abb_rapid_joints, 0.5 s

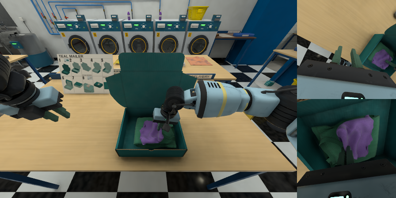R joints 114 29 -100 104 -91 70 -104, 467 -59 65, 0 19 -98, 0 98 19, 3. L joints 119 72 -74 130 -89 97 -102, 413 315 230, 25 0 -97, 33 -94 8, 28. Torso joints 420. Base. Head 0 42. Camera 191 0 514, 74 0 -67, 0 -100 0
T_ROB_R: MoveAbsJ [114.4,28.6,-99.9,104.5,-90.6,69.7,-104.2], vmax, fine, tool0;
T_ROB_R: g_MoveTo 2.8;
T_ROB_L: MoveAbsJ [119.4,71.6,-74.2,130.4,-88.7,96.9,-101.6], vmax, fine, tool0;
T_ROB_L: g_MoveTo 28.1;
Set_torso [419.7];
Set_base [0.0,0.0,0.0];
Set_head [-0.1,42.0];

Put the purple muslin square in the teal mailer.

T_ROB_R: MoveAbsJ [114.3,28.4,-100.4,104.1,-91.1,70.1,-104.3], vmax, fine, tool0;
T_ROB_R: g_MoveTo 11.8;
Set_base [0.1,0.0,0.0];
